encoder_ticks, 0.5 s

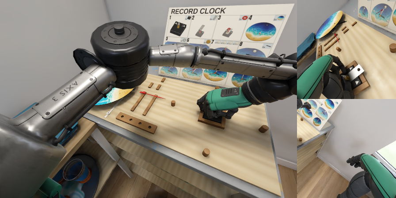R joints 3 67 72 124 89 -116 13, 327 -449 244, 0 0 -100, 100 0 0, 96, tips 15 -12 123, 21 106 124, 4 106 125, -13 107 122, -28 104 102. L joints 112 -5 -101 75 89 -115 161, 488 -43 24, 0 -1 -100, -10 -99 1, 15, tips 17 -26 106, 18 -67 108, 6 -44 66, -10 -42 57, -22 -41 51. Torso joints 149. Base. Head 23 32. Camera 191 35 368, 62 33 -71, 38 -92 -10
2086,2812,2866,3454,3056,727,2195,96,15,-12,123,21,106,124,4,106,125,-13,107,122,-28,104,102,3326,1994,894,2903,3065,738,3877,15,17,-26,106,18,-67,108,6,-44,66,-10,-42,57,-22,-41,51,149,0,0,2048,2308,2413

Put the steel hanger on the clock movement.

2086,2811,2866,3453,3056,728,2195,96,15,-12,123,21,106,124,4,106,125,-13,107,122,-28,104,102,3327,1985,892,2866,3055,739,3846,21,17,-21,106,17,-73,108,6,-44,73,-10,-40,65,-21,-40,60,149,0,0,2048,2308,2412
